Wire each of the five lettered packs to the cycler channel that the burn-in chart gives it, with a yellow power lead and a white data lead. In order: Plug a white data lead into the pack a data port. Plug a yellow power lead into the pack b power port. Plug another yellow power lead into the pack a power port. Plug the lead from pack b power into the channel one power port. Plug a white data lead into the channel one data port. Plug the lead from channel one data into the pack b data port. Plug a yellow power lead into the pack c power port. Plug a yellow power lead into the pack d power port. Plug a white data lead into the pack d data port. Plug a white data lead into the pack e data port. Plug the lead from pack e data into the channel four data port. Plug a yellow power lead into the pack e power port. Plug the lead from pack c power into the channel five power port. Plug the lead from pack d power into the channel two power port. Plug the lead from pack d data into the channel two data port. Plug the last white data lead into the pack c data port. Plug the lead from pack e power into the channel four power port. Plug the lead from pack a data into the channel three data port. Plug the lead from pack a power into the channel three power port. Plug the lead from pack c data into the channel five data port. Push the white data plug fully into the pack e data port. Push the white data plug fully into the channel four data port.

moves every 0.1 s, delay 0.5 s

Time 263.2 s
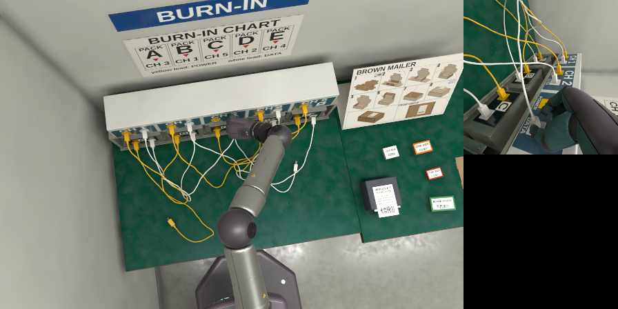C579 R503843351486574565403504475004t520535623i516563626m507545563r490543556l478542551e503760257

R487489450492522502500m500500502l500499504
R478500448489528504500m500500502r500500502l501499504
R473510451487531507500m499500502r500500502l500500503
R473516455486532509500r500500502
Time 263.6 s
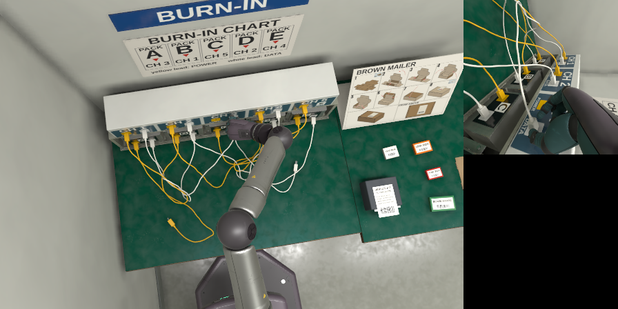C579 R504840347487574566403503477012t517528624i516567625m507543568r490540560l478540554e503755254

R475517459486532512500m500500502r500500502
R477516462486532514500r500500502
R478515465487531516500r500500502
R479515466487531518500
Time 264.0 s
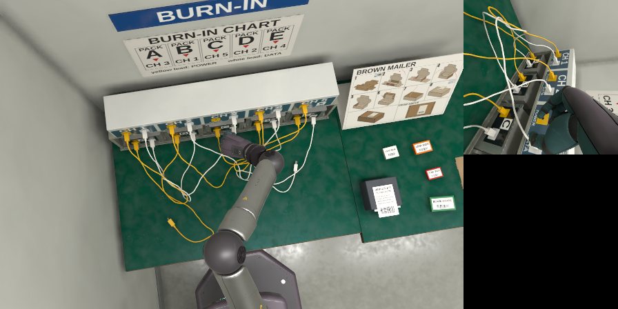C579 R498839329502581558400497507014t516527625i515567625m507543572r490540563l479539559e494741239

R480515467487530520500
R481514467487529521500
R482514468487529521500e491498491
R483514468487529522500
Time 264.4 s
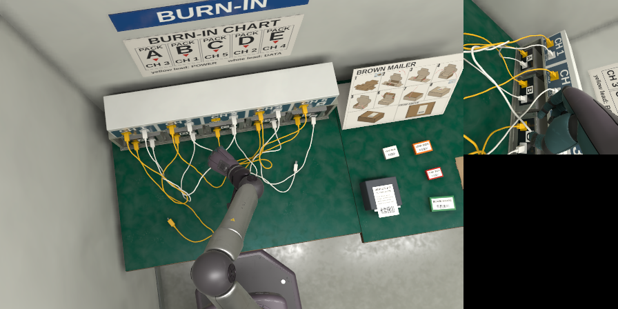C579 R489846315508591541413486547013t516527625i515567625m507543574r490540566l478539560e489736229

R482515468488529522500
R483515468488529522500
R483515467489529521500
R483515467489529521500
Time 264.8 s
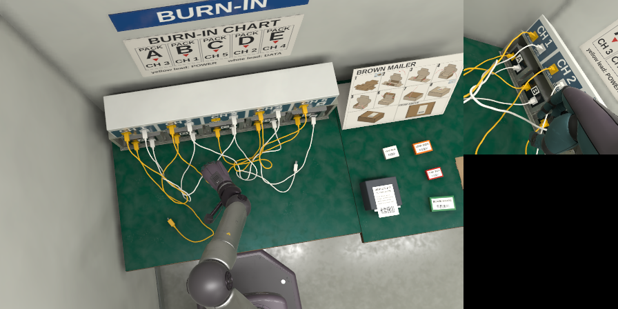C579 R482851303496597525441478577013t516527625i515567625m507543574r490540566l478539560e487734225

R481516466490530520500
R481516465492531519500e470510483
R480517463494532518500e462513476
R479518460496532517500e457516470
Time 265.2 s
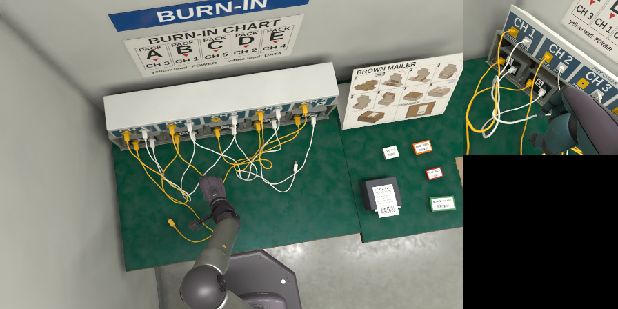C579 R474857291476596515479480596013t516527625i515567625m507543574r490540566l478539560e483734223

R477518458498533516500e454520462
R475520456500533514500e451523452
R474522454502532512500
R472525454504530511500
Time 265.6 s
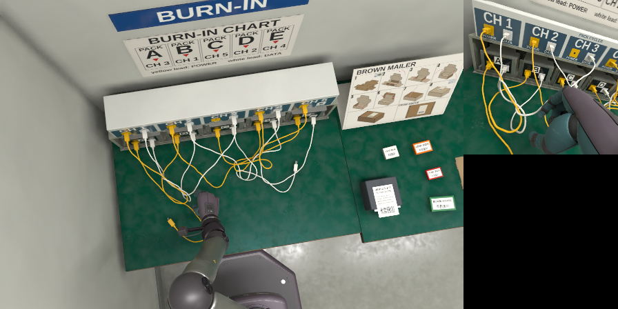C579 R466862279459590517520490598013t516527625i515567625m507543574r490540566l478539560e474737217

R474528464504525508500
R480530480503518505500
R488525494501511502500
hold
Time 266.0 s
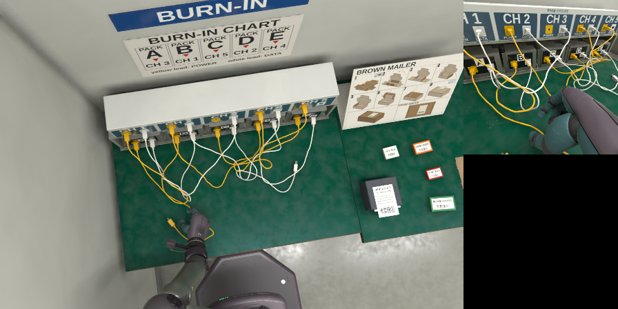C579 R457869264454582534557498582013t516527625i515567625m507543574r490540566l478539560e457745202

hold
hold
hold
hold
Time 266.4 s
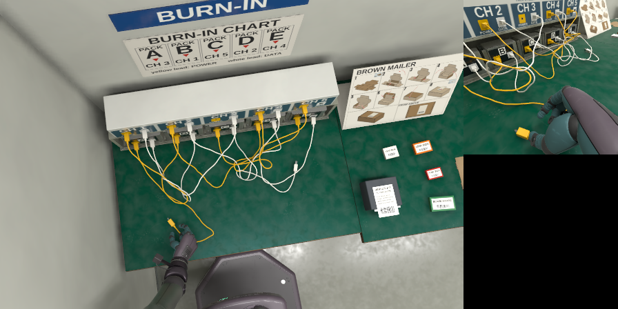C579 R449879255458577549576500565013t516527625i515567625m507543574r490540566l478539560e446756192

hold
R500499500
hold
R500499500
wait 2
R498506504
R495513508
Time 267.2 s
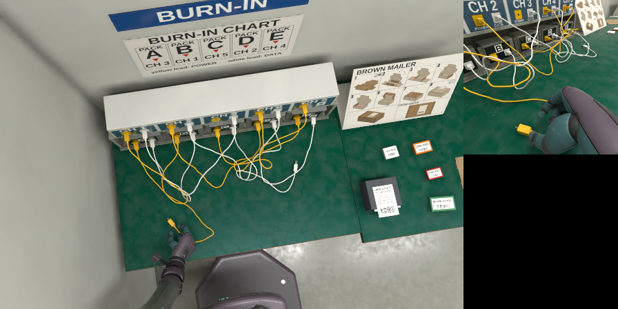C579 R448880256459577549577500564013t516527625i515567625m507543574r490540566l478539560e446757193

R492519511500500499500
R491521512t499506500i500495500
R492518510
R494514508t500505500i500495500
R497508504t500505500i500495500
Rt500505500i500495500
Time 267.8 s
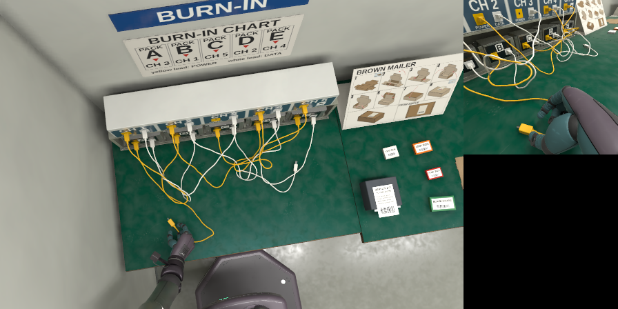C579 R447883258459577549577500564013t516527625i515567625m507543574r490540566l478539560e444761195

Rt500503499i500497499
Rt501508497i502492497m500500498r500500498l501500499
Rt501514495i502487495m500500497r500500497l501500497
Rt501515495i502486495m500500497r500500497
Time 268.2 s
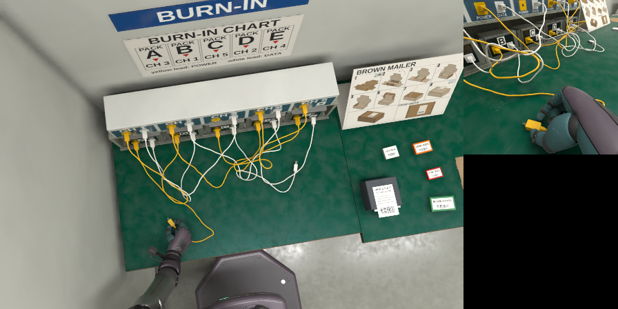C579 R444889261459577549577499564005t515532625i515562626m507543574r490540566l478539560e442767197

Rt501515495i502486495m500500497r500500497l501500497
R501498500m500500497r500500497
R501489500m500500497r500500497l501501498e504490496
R501477501m500500497r500500497l500500498e509479495
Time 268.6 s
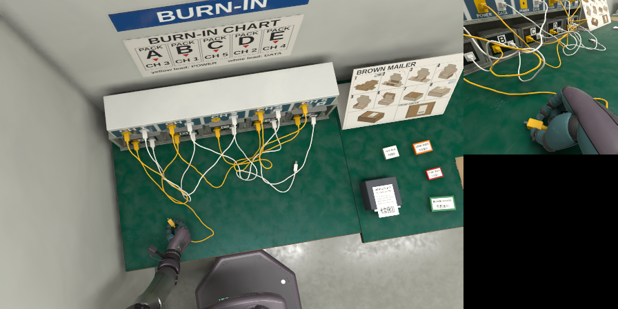C579 R444890261459577549577500564003t515534624i516560625m507543573r490540565l479539559e442767197

R504463504e517465495
R508454511m500500497r500501497l500500498e524458499
R518453526e528459507
R526458541500501500500m500500497l500501499e528466516
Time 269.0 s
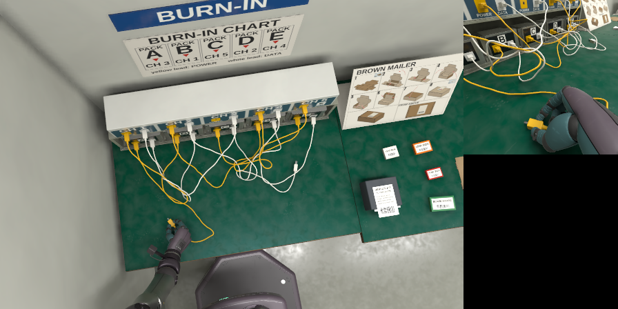C579 R444890262459577549577500564002t515534624i516560625m507543569r490540561l479539555e442766197

R534465552500504500500m500501498r499501499l500501499e525475523
R536471557500508500500e522483525
R537473558500511500500e519488525
R537474558501514501500r500501499l500501499
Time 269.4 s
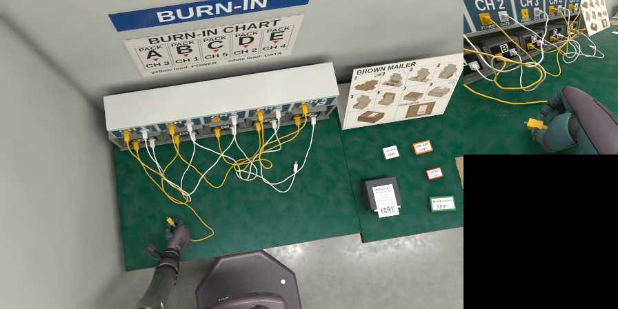C579 R445877264459577549577500564002t515534624i516560625m507544566r491541558l479539553e449753197

R537474558501516501500
R537474558501517500500
R536474558500517500500
R537474558500518500500
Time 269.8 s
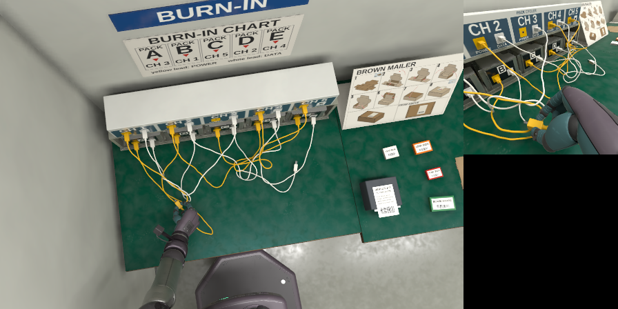C579 R457865283462578551580500560003t515535624i516560625m507544563r490541557l479540552e458745205

R537475558500517500500
R536475558500516500500
R532477555501513500500
R527482551501510500500
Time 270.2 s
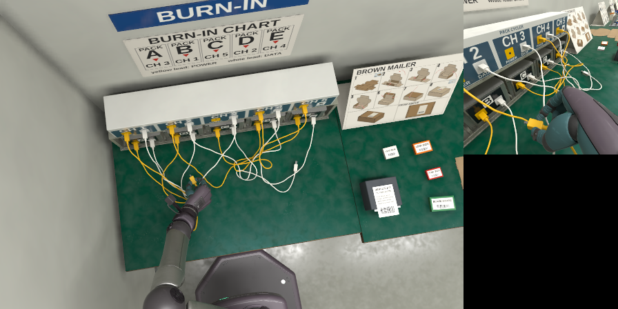C579 R470856304473577558590500543003t515535624i516560625m507545563r490542556l478541551e465743216

R517490542500506500500
R508496533500504500500e507515521
R502499519
R501499509
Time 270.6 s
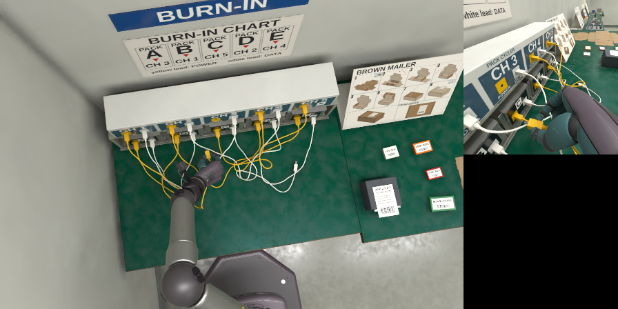C579 R483847325485577562597500524003t515535624i516560625m507545563r490542556l478541551e476743229

R501499502
hold
hold
hold
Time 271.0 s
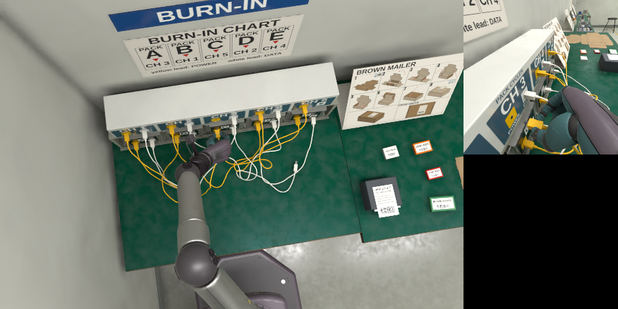C579 R488844340490577563599500516003t515535624i516560625m507545563r490542556l478541551e480748237

hold
R500499502
R498498504499500500500
R498498506
R499498506
R500499506500501501500
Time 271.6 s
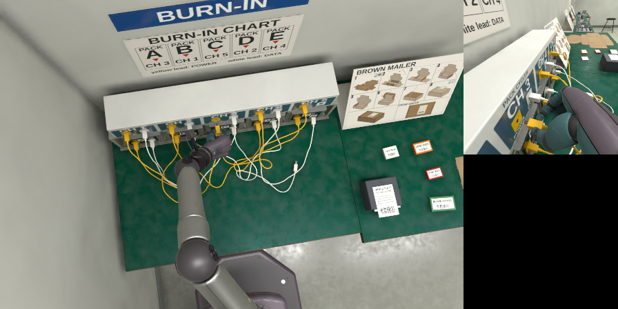C579 R488844342490577563599500515003t515535624i516560625m507545563r490542556l478541551e479748237

R499499506500502502500
R499499506500503503500
R499499506499504503500
hold
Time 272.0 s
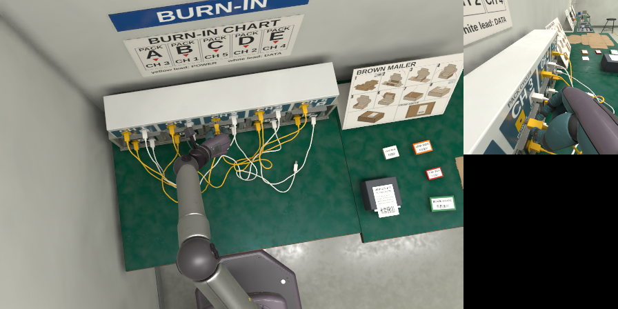C579 R487844344490578562599500515003t515535624i516560625m507545563r490542556l478541551e480749239

Rt503514495r500501500
hold
hold
R500499501501500501500t505522492i504477491
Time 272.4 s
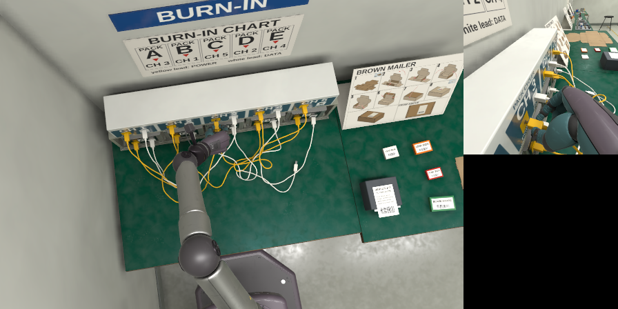C579 R487843346491578562599503512003t514535624i516560625m507545563r490542556l478541551e481750240

R500499502501501501500t506529487i506470486
R499499503500502503500t506530486i506470485
R498499505500504504500
R498499508500505504500
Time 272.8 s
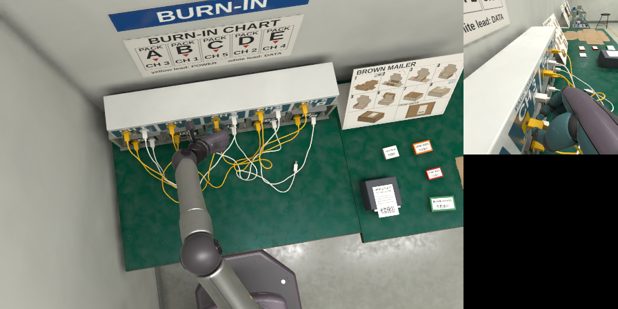C579 R487843346491578562599503511002t514535624i516560625m507545563r490543556l478541551e482751241

R497499509500505504500
R498499510500503504500
R498499510500502503500
hold
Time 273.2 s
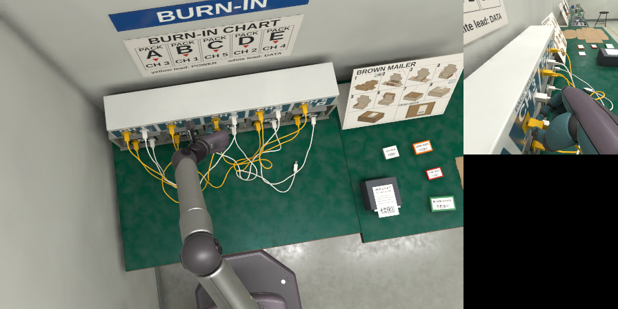C579 R487843346491578562600506508001t514536624i516560625m507545563r490543556l478541551e482751242

R497499507t506528487
hold
hold
hold
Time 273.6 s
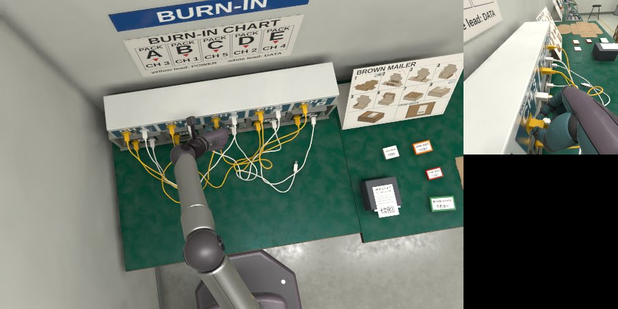C579 R486843348491578562600510502001t512537623i515561625m507545563r490543556l478541551e484752244

R499499502t507521492i505475490
R501499499500500500500t502507498i501491498
Rt500499500i500501500
R501499498t500497500i500503500
R502494492t500495500i500504500
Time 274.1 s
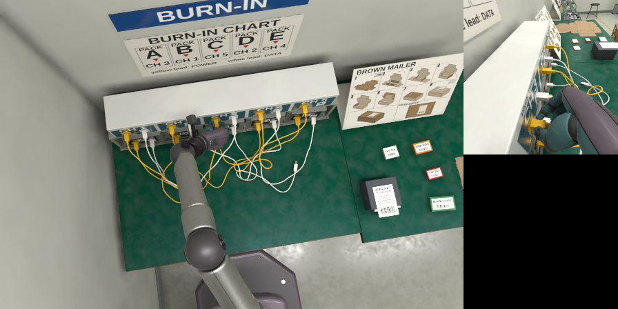C579 R486843348491578562600510501000t510538622i515562625m507545563r490543556l478541551e484753244

R504487482t503491501i500504500m500500502r500498503l500500503
R506480471t504493501i500503499m500499507r500498506l500499503e501474477
R509477463i500500499m500499505r500498506l501498506e502469471
R513480456500502499500t502498501i500499500m500498505r500500502l500499503e501470468
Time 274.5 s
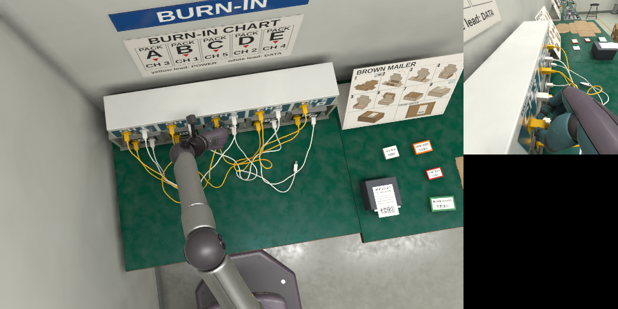C579 R486843348492578562600510501004t510536623i515565626m507545563r490543556l478541551e484752244

R518484451501505498500m499499504r500500502l500500503
R520490449501507496500r500500502l500500502
R521494448501509495500t501500500
R521496450501509494500m500501502r500500502l500500501
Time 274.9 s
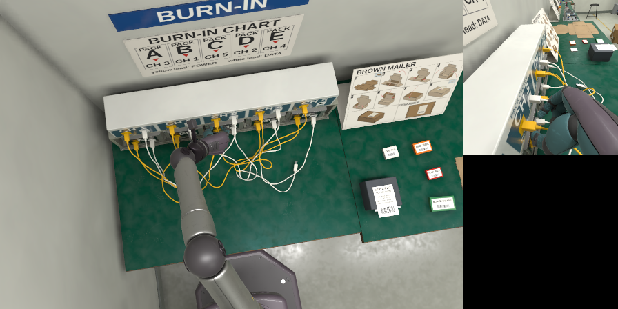C579 R488838340491578562599510502013t513528624i515568625m507543569r490541561l478540555e484744237

R520497453501509495500r500500502l501500501
R517497461501507496500
R514497469m500501501e499492484
R509498481500502498500e499495490
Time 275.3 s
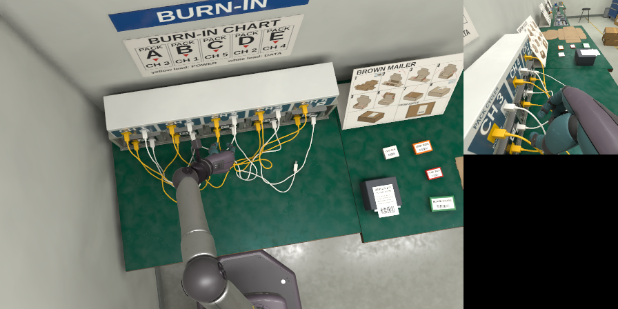C579 R494833322499577563600506495013t514527624i515568626m506542572r490541564l478540558e485735225

Re499498495
hold
hold
hold
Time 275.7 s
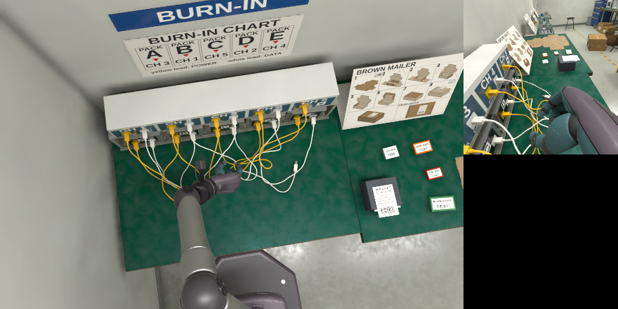C579 R501832308508576564599501486013t515527624i515567626m506543574r490541566l479540559e485731218

hold
hold
R502500499
hold
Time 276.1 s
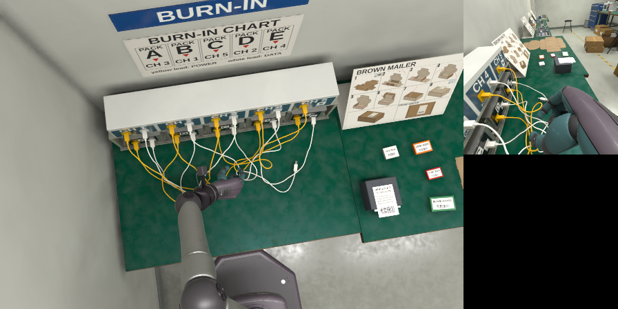C579 R502832306509576564599500485014t515527624i515567626m506544574r490541566l479540559e485730217

hold
B500497500
B500487500
R502499499 B500473499
B500459499
B500448499
B500442499
B500439499
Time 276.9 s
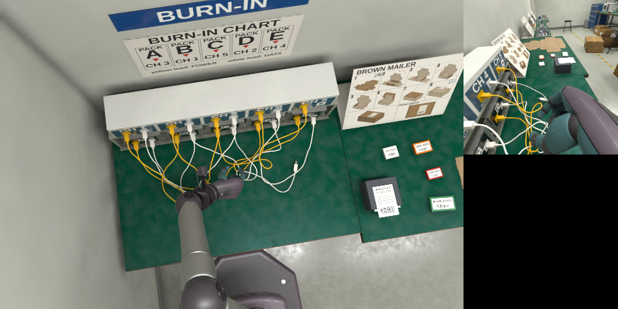C579 R503832306510576564599500485014t515527624i515567626m506544574r490541566l479540559e487730217

B500439499
B500443499
B499452499
B500463499
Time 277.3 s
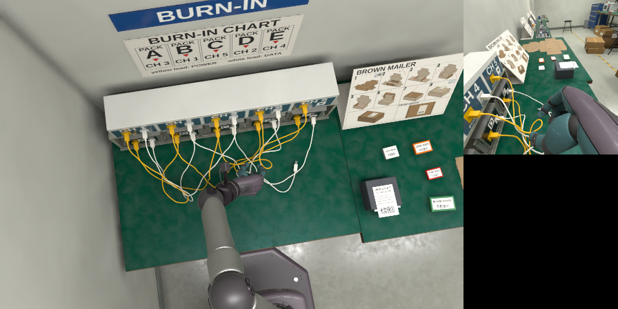C579 R525832310510576564599500485014t515527624i515567626m506544574r490541566l479540559e507730221

B500475499
B500489500
hold
hold
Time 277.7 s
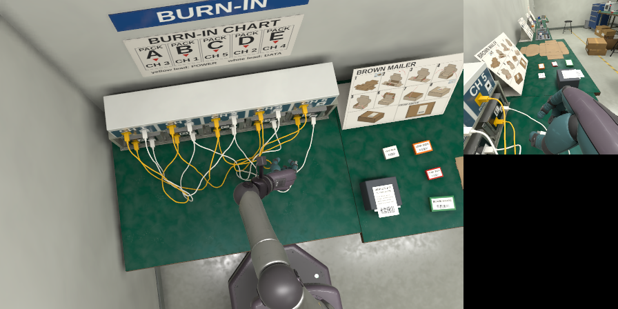C579 R550832314510576564599500485014t515527624i515567626m506544574r490541566l479540559e531730225

hold
hold
hold
hold
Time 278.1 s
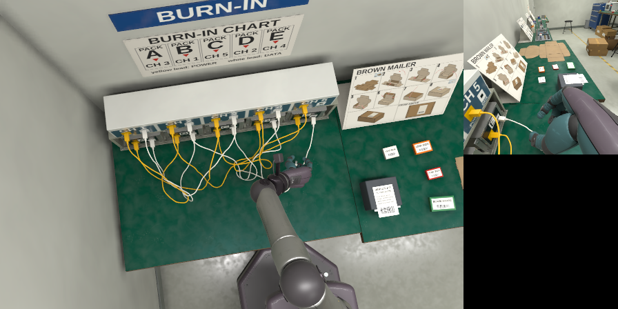C579 R556832315510576564599500485014t515527624i515567626m506544574r490541566l479540559e538730226

hold
R503509496
R506520492
R509533487
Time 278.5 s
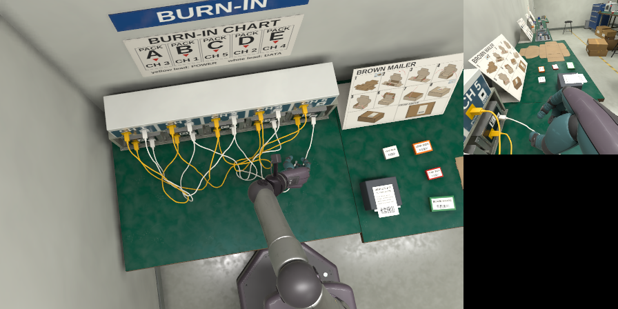C579 R555832315510576564599500485014t515527624i515567626m506544574r490541566l479540559e538730226

R510541484
R511549483
R512554482e471530518
R511557484e468537519
R509557487e468542520
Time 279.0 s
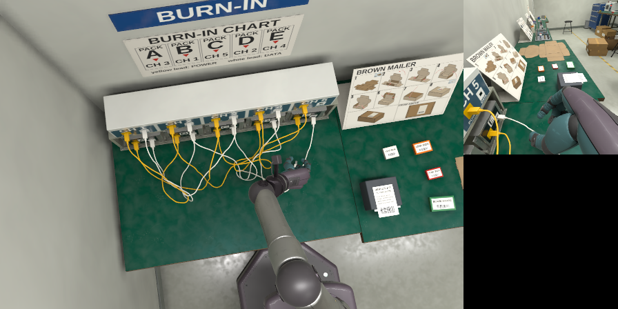C579 R556837313510576564599500485014t515527624i515567626m506544574r490541566l479540559e536732228

R507554493e472544521
R504550499e476543520
R502542502
R501532503
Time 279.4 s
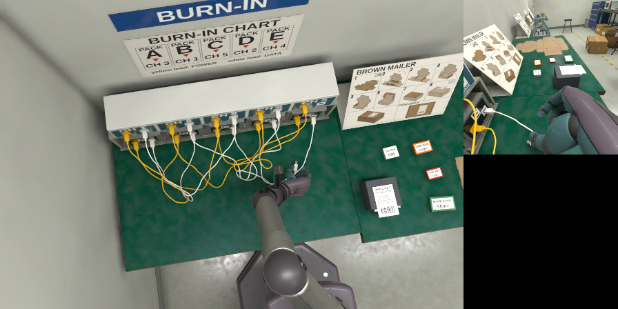C579 R560854308510576564599500485014t515527624i515567626m506544574r490541566l479540559e526742234

R501519501
hold
hold
hold
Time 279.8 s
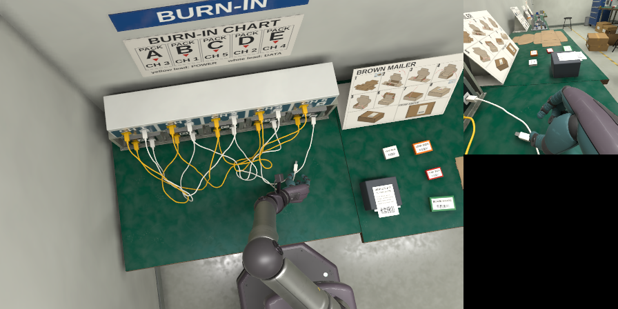C579 R562873306510576564599500485014t515527624i515567626m506544574r490541566l479540559e517758241

hold
hold
R500499500
hold
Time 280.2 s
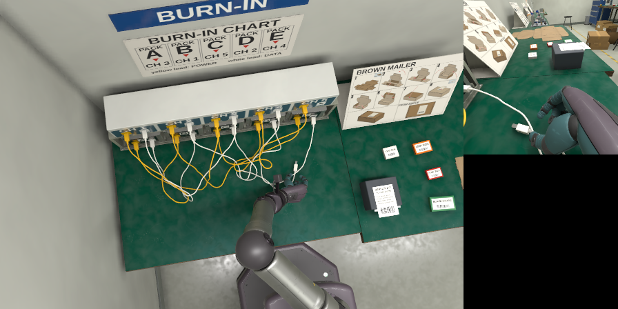C579 R562880306510576564599500485014t515527624i515567626m506544574r490541566l479540559e515763243

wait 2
R501501505
R502503511501499500500
R503505515
R503506516
R503505516
R503505516501499500500
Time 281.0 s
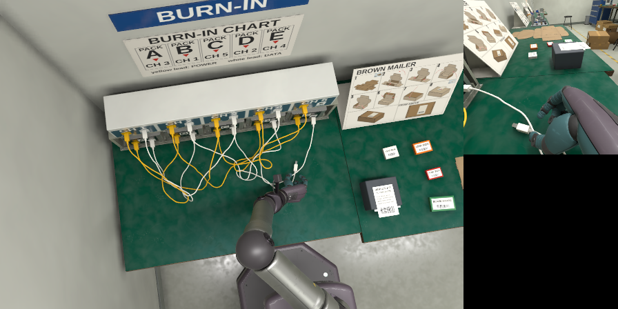C579 R562880307510576564599500485014t515527624i515567626m506544574r490541566l479540559e516763243

R503505516
R503506515
R502509511
R501513505
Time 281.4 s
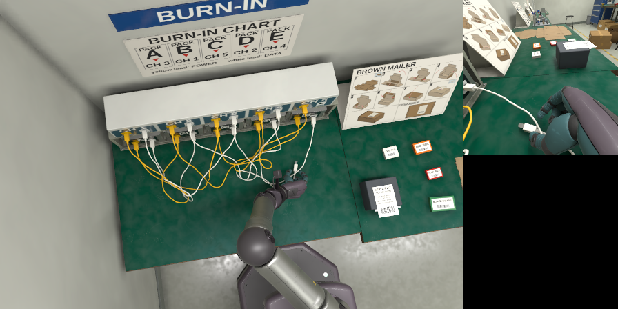C579 R562882312509576565599500486014t515527624i515567626m506544574r490541566l479540559e517766247

R501514498
R501512493e493512499
R502508489e492508496
R503504487e493503495
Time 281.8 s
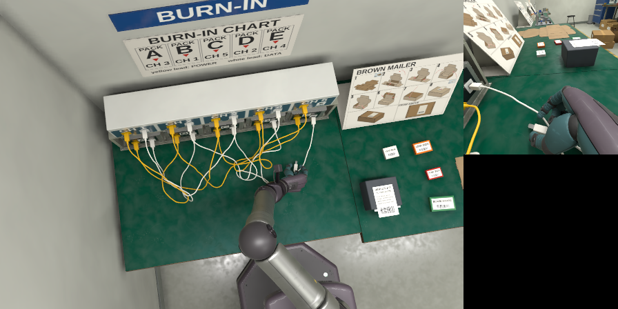C579 R563884318509575565599500486014t515527624i515567626m506544574r490541566l479540559e518769250

R503501490e495501496
Re497501498
hold
R501500499
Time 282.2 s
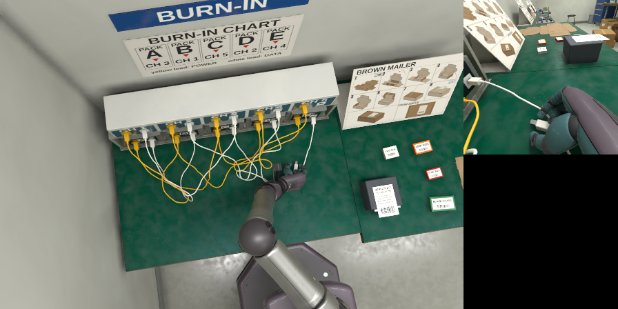C579 R563889318509575565599500486014t515527624i515567626m506544574r490541566l479540559e516773250

Ri499499500
hold
hold
hold
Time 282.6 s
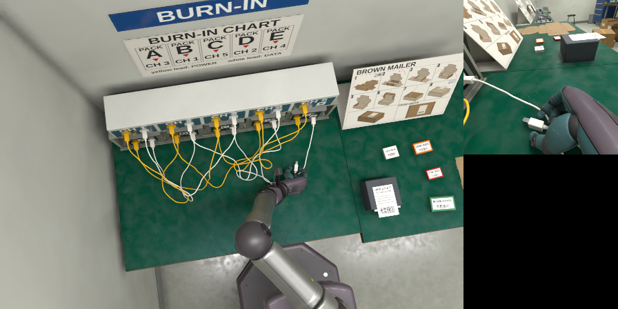C579 R563890315509575565599500487014t515527624i515567626m506544574r490541566l479540559e515774249

R501500498i500500499
hold
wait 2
R501499499502502500500t500505500i500498501
R501499498504503500500
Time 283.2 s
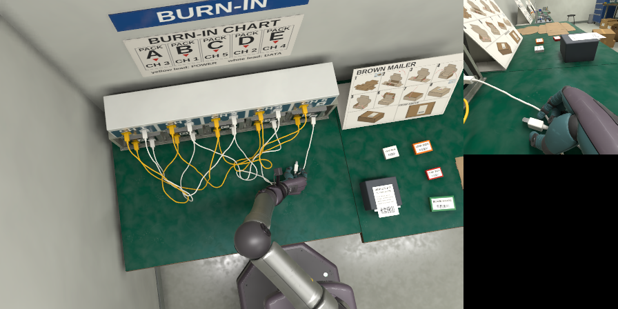C579 R563890315509575565599500487013t515527624i515566625m506544574r490541566l479540559e515774249

R500499498504503500500t500505500i500496500
Rt500504500i500494500
Rt500504500i500495500
Rt500504500i501495500
Rt500502499
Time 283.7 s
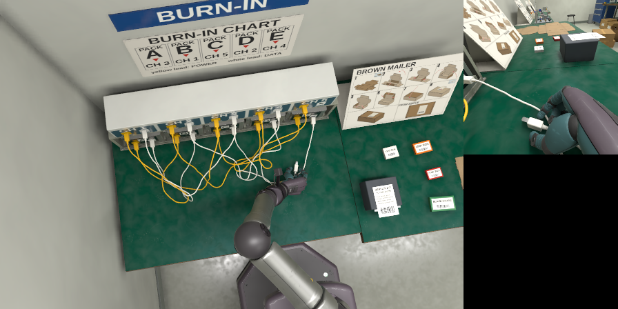C579 R564890314510574566599500485010t515529624i515565625m506544574r490541566l479540559e514774249

Rt500509497i501490497m500500498r500500499l500500499
Rt501515495i502484494m500500497r500500497l500500497
Rt502516495i503483494m500500497
R501498499t502517494i503483493m500500497r500500497l501500498
